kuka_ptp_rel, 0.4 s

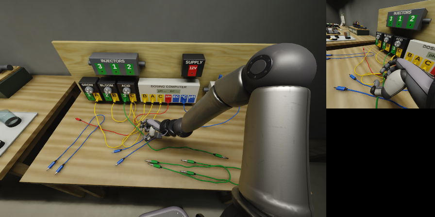R joints 137 18 13 127 -57 34 51, 436 10 106, -11 67 -73, 97 25 8, 13, tips 14 22 91, 14 58 92, 5 37 62, -8 34 55. Torso joints 711. Base. Head -12 48. Camera 128 -18 603, 66 -14 -74, -21 -98 0

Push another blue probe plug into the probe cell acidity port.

PTP_REL {A1 -6.82, A2 -12.10, A3 5.07, A4 -5.94, A5 1.46, A6 -2.10, A7 -3.04}
GRIP(13.2)
